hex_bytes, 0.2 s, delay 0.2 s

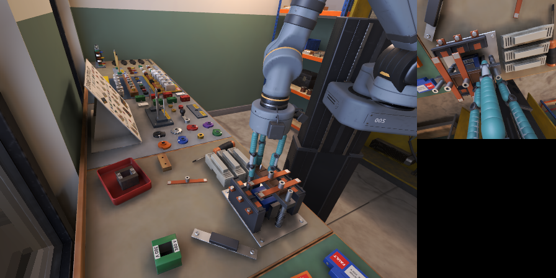R 166 386 450, 2 100 -2, -83 2 56, 41. Base. Camera 1345, 2 54 84, 100 -4 0

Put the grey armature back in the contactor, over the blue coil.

7FF800880800800800CC8800800800
